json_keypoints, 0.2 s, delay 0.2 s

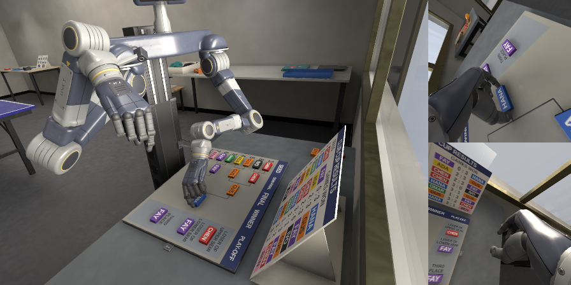R 400 -351 334, 0 0 -100, 100 -1 0, 17, tips 15 24 124, 15 69 125, 7 43 74, -10 40 66, -22 39 60. L 316 -159 15, 20 5 -98, -26 97 0, 40, tips 15 -8 124, 15 -83 125, 6 -44 69, -10 -41 61, -22 -40 55. Base. Camera 838 -554 546, -65 62 -44, 71 70 -7
{"right": {"points": [400.1, -351.6, 454.4, 381.2, -351.0, 334.5, 418.6, -351.2, 334.4], "thumb": [15.2, 24.0, 124.5], "index": [15.1, 69.3, 124.9], "middle": [6.7, 43.4, 73.9], "ring": [-9.9, 40.2, 65.8], "little": [-21.5, 39.3, 59.5]}, "left": {"points": [292.0, -165.2, 132.0, 308.4, -129.9, 14.6, 323.9, -187.9, 14.7], "thumb": [14.7, -8.2, 124.4], "index": [14.7, -82.7, 125.2], "middle": [6.2, -43.8, 69.0], "ring": [-9.6, -40.8, 61.2], "little": [-21.6, -39.6, 55.5]}, "base": [0.0, 0.0, 0.000]}

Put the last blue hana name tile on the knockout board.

{"right": {"points": [400.0, -351.6, 454.4, 381.4, -351.0, 334.4, 418.6, -351.2, 334.4], "thumb": [15.4, 24.6, 124.0], "index": [15.7, 68.5, 124.9], "middle": [6.6, 43.5, 74.1], "ring": [-9.9, 40.4, 65.8], "little": [-21.4, 39.5, 59.2]}, "left": {"points": [292.2, -165.3, 134.3, 307.8, -127.6, 16.9, 324.7, -190.4, 16.9], "thumb": [14.7, -4.6, 124.4], "index": [14.7, -86.1, 125.2], "middle": [6.2, -43.8, 69.4], "ring": [-9.6, -41.2, 61.4], "little": [-21.2, -40.0, 55.8]}}
